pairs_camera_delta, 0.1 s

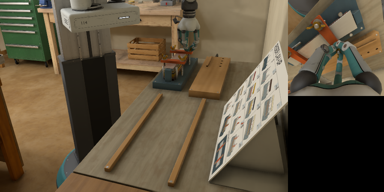R 216 -236 1383, 3 90 44, 94 12 -31, 16, tips 0 -8 147, 8 -12 146, 17 10 145, 1 22 145, -8 1 146. Camera 491, -5 -90 -44

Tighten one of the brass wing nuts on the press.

position x=+4 y=-1 z=+2 rotation rx=+0.0 ry=+1.3 rz=+0.3 grip=-16 thumb thumb_x=+0 thumb_y=-10 thumb_z=-1 index index_x=+5 index_y=+5 index_z=-2 middle middle_x=-5 middle_y=+5 middle_z=-1 ring ring_x=-9 ring_y=-7 ring_z=-1 little little_x=-6 little_y=-6 little_z=-1
